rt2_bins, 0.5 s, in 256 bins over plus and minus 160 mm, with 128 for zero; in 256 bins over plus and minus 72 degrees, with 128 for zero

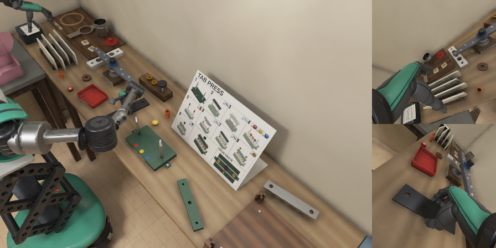R 528 -127 17, 0 -1 -100, 15 99 0, 51, tips 15 13 125, 21 78 126, 4 79 125, -12 76 122, -27 77 109. L 439 407 259, 1 0 -100, -100 0 -1, 96, tips 15 12 123, 21 -106 124, 4 -106 125, -13 -107 122, -28 -104 102. Base. Camera 56 -1031 1064, 44 47 -77, 73 -69 0

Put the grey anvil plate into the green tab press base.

0 128 129 130 128 128 128 193 128 134 127 128 123 127 128 124 128 128 125 128 128 125 128 128 128 128 128 128 128 0 128 128 128 128 128 128 128 128 128 128 128 128 128 128 128 128 128 128
